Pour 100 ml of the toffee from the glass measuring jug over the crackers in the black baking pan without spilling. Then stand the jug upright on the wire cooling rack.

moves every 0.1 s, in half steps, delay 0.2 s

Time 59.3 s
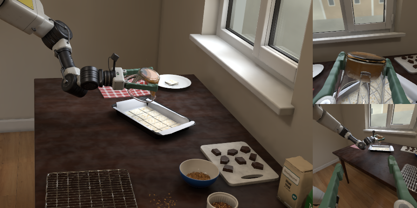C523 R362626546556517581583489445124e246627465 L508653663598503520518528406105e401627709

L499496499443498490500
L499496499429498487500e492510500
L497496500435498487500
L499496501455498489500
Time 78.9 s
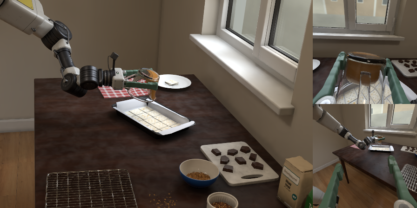C523 R362626546556517581583489445124e246627465 L508653663598503520519519404105e401628709

L499496499472498495500e500500500
L499496499445498488500
L499496501429498484500
L497498500435498487500
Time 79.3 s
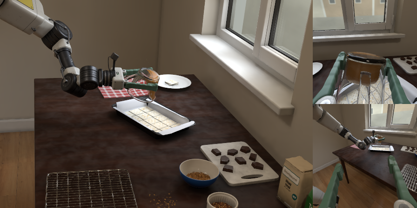C523 R362626546556517581583489445124e246627465 L508653663598503520519520404105e401627709

L497496500453498491500
L500496500493500499500e503496503
L500496500533502507500e511486503
L500496500560502513500
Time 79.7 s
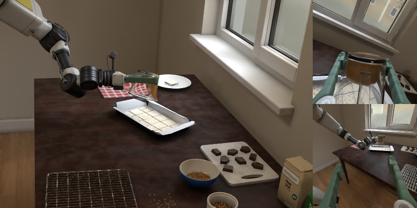C523 R362626546556517581583489445124e246627465 L508653663598503520520473406105e398630709

L499496501571502516500
L499496501562502513500
L499496499541502509500
L499496499506500503500
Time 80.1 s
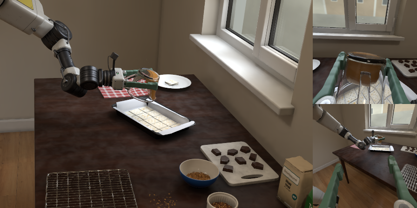C523 R362626546556517581583489445124e246627465 L508653663598503520519519404105e401627709

L499496499472498495500
L499498499445498488500e496508499
L500498500430498486500
L500498500435498487500
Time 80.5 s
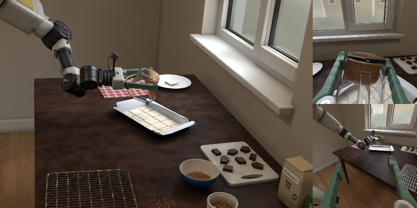C523 R362626546556517581583489445124e246627465 L508653663598503520519515403105e401627709

L497496500453498491500
L497496500493500499500
L500496500533502507500e509488503
L500494500560502513500
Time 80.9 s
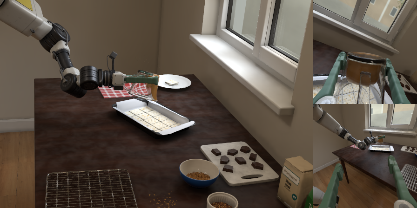C523 R362626546556517581583489445124e246627465 L508653663598503520520474406105e399630709

L499496501571502516500
L499496499562502513500
L499496499541502509500
L500498500506500503500
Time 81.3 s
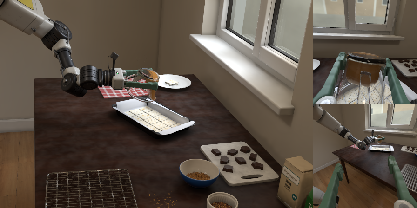C523 R362626546556517581583489445124e246627465 L508653663598503520519513403105e401628710

L500498500472498495500e500500497
L499496499445498488500
L499496499429498484500
L497498500435498487500
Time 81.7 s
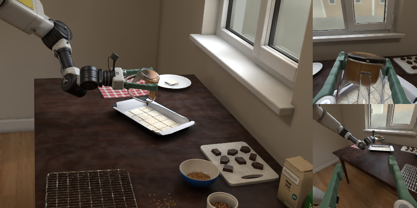C523 R362626546556517581583489445124e246627465 L508653663598503520519515403105e401627709

L499496501450498491500e496506501
L499496501472500495500
hold
hold
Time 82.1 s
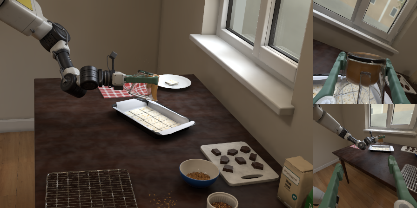C523 R362626546556517581583489445124e246627465 L508653663598503520520471406105e399630709

hold
hold
hold
hold
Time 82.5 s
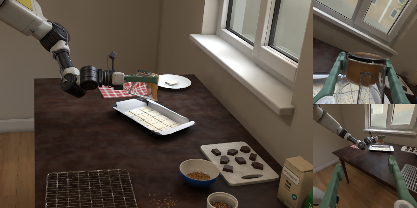C523 R362626546556517581583489445124e246627465 L508653663598503520520469407105e399630709

hold
hold
hold
hold
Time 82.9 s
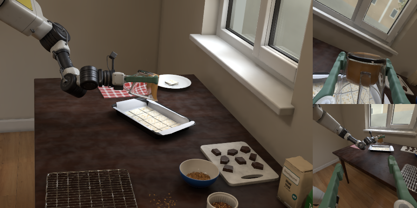C523 R362626546556517581583489445124e246627465 L508653663598503520519469407105e399630709

hold
hold
L499496499520500505500
L499496499541500509500
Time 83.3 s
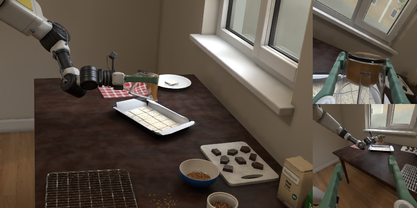C523 R362626546556517581583489445124e246627465 L508653663598503520519469407105e399630709

L500496500560502513500
L500498500571502516500e513482501
L500496500562502513500
L500496500541502509500
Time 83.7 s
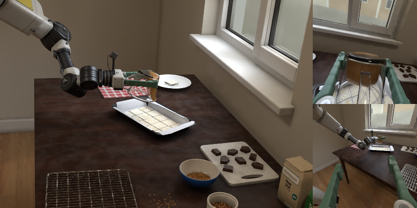C523 R362626546556517581583489445124e246627465 L508653663598503520520506402105e400629709

L499498499506500503500
L499496499472498495500
L499496499445498488500
L497496500430498486500e492510503
